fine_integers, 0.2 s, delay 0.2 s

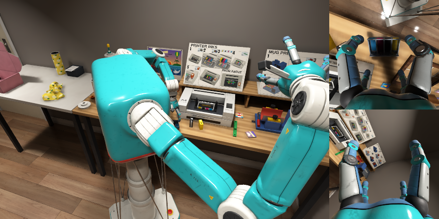R 361 -398 1456, 61 79 -10, 74 -53 41, 126, tips 0 -73 123, 72 0 123, 0 72 123, -72 0 123. L 275 185 914, 1 0 -100, -89 -46 -1, 111, tips 0 63 123, 62 0 124, 0 -62 123, -62 0 123. Base. Camera -93 -723 1665, 27 77 -58, 94 -34 -1
36068,-39845,145584,-16624,-13149,-18612,12610,0,-7256,12322,7237,0,12328,0,7236,12328,-7237,0,12328,27501,18474,91362,-26738,16344,-62,11107,0,6265,12333,6189,0,12358,0,-6181,12323,-6200,0,12339,0,0,0

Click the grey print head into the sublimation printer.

36067,-39840,145583,-16610,-13157,-18632,12610,0,-7253,12323,7235,0,12329,0,7235,12329,-7235,0,12329,27390,18424,91040,-26783,16277,-102,11157,0,6290,12325,6235,0,12348,0,-6227,12314,-6245,0,12329,-1,0,4
